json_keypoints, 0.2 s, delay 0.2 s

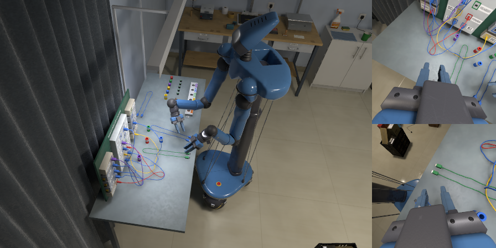R 445 37 144, -23 63 -75, 95 30 -4, 34. L 464 310 252, 71 0 -70, 0 -100 -1, 26. Base. Camera 765 1453 1686, -17 -68 -71, -98 20 5
{"right": {"points": [472.6, -38.5, 234.1, 419.6, 28.5, 145.6, 470.8, 44.6, 143.4]}, "left": {"points": [378.6, 309.1, 336.2, 463.8, 286.7, 251.6, 463.9, 332.4, 251.9]}, "base": [0.0, 0.0, 0.000]}

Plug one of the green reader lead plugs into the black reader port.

{"right": {"points": [487.1, 59.5, 176.8, 413.5, 109.8, 92.1, 455.6, 143.0, 92.2]}, "left": {"points": [378.6, 309.4, 336.4, 463.8, 286.8, 251.8, 463.9, 332.5, 252.1]}}
